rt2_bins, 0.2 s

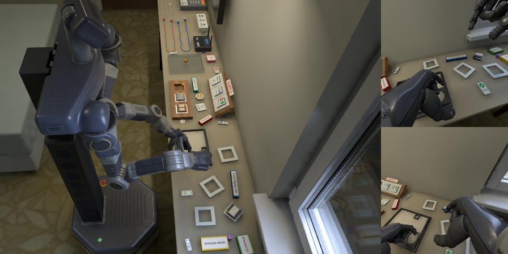R 432 -156 224, 1 53 -85, 100 0 1, 40, tips 15 9 124, 15 85 125, 6 43 74, -10 40 66, -22 39 60. L 373 -45 85, 4 -50 -86, -100 -7 0, 42, tips 15 -8 124, 15 -86 125, 6 -44 74, -10 -41 66, -21 -39 59. Base. Camera 257 -897 1327, 11 63 -77, 99 -11 6

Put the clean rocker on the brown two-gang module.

0 129 106 135 128 128 128 149 128 128 128 128 128 128 128 128 128 128 128 128 128 128 128 133 94 125 128 129 123 144 128 128 128 128 128 128 128 128 128 128 128 128 128 128 128 128 128 128
